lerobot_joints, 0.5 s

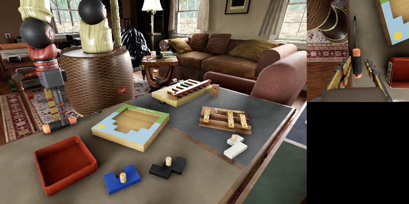R joints 57 9 49 104 1 17 -139, 262 -347 45, 1 -1 -100, 99 -14 1, 47. Torso joints 245. Camera 850 -544 348, -57 70 -43, 78 63 -1
{"j1.pos": 56.5, "j2.pos": 8.7, "j3.pos": 49.4, "j4.pos": 104.1, "j5.pos": 0.8, "j6.pos": 17.0, "j7.pos": -139.5, "grip.pos": 36, "t1.pos": 244.9}

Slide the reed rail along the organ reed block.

{"j1.pos": 47.6, "j2.pos": 0.8, "j3.pos": 47.0, "j4.pos": 110.9, "j5.pos": 0.5, "j6.pos": 20.9, "j7.pos": -106.4, "grip.pos": 26, "t1.pos": 244.9}
